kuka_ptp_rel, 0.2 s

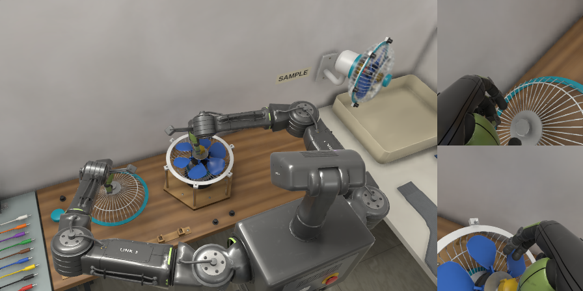R joints 97 2 -94 79 61 -89 93, 549 58 187, -1 0 -100, 97 -26 -1, 50, tips 9 12 124, 24 77 125, 6 77 125, -10 40 66, -21 39 59. L joints 96 63 -112 88 82 -38 18, 566 364 92, 0 0 -100, -98 22 0, 25, tips 16 -19 107, 16 -75 108, 6 -43 74, -10 -40 66, -21 -39 59. Torso joints 402. Base. Camera -281 403 1222, 58 -31 -76, -41 -91 6

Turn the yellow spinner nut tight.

R: PTP_REL {A1 0.36, A2 2.87, A3 -0.82, A4 -0.30, A5 0.41, A6 5.77, A7 -6.97}
R: GRIP(47.9)
R: SET_thumb({thumb_x 2.2, thumb_y -0.1, thumb_z 0.3})
L: PTP_REL {A1 0.17, A2 -0.02, A3 -0.02, A4 0.25, A5 -0.30, A6 -0.18, A7 0.38}
L: GRIP(25.6)
